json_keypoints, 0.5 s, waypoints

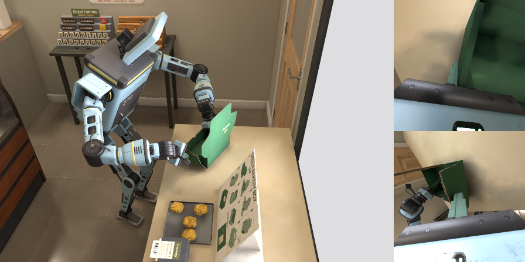R 552 -230 129, 10 69 -71, -9 -71 -70, 0. L 582 90 20, 35 -6 -94, -15 -99 1, 9. Base. Camera 1144 -1343 1259, -34 71 -61, 91 41 -2
{"right": {"points": [540.2, -313.6, 215.2, 553.2, -223.3, 136.5, 551.3, -237.5, 122.5]}, "left": {"points": [540.0, 97.7, 132.0, 579.4, 75.9, 19.8, 583.7, 104.6, 19.5]}, "base": [0.0, 0.0, 0.000]}

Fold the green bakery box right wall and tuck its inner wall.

{"right": {"points": [548.9, -243.2, 226.0, 564.6, -142.3, 158.0, 559.8, -178.4, 122.4]}, "left": {"points": [538.6, 98.5, 125.4, 580.6, 78.9, 14.0, 584.1, 103.3, 13.8]}, "base": [0.0, 0.2, 0.000]}
